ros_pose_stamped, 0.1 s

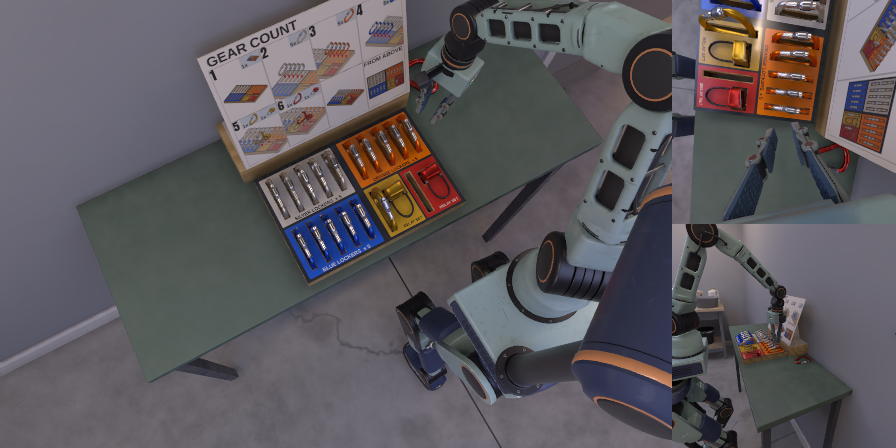R 469 -11 125, 3 12 -99, 92 38 7, 27. Base. Camera 32 454 1143, 28 -15 -95, -48 -88 0
pose: {position: {x: 0.4694, y: -0.0107, z: 0.1255}, orientation: {x: -0.553, y: -0.831, z: -0.058, w: 0.021}}
gripper: {position: 0.0270}
base: {forward: 0.0000, left: 0.0000, turn_left: 0.000}

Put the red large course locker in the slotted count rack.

pose: {position: {x: 0.4990, y: -0.0243, z: 0.1249}, orientation: {x: -0.690, y: -0.719, z: -0.073, w: 0.020}}
